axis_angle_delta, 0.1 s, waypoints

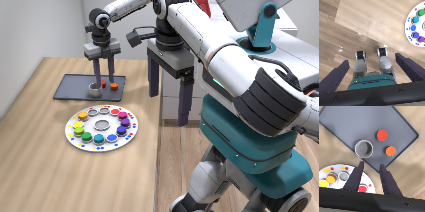R 278 -539 84, 1 1 -100, -100 -3 -1, 42. L 304 -30 302, 0 0 -100, 0 -100 0, 128. Base. Camera 660 530 790, -41 -69 -59, -87 50 2

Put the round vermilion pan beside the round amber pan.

right position: -1.1 -6.7 -0.9; rotation: -0.19 0.19 -0.96 1.8
left position: 0.0 0.0 0.0
base: 0.0 0.0 0.0
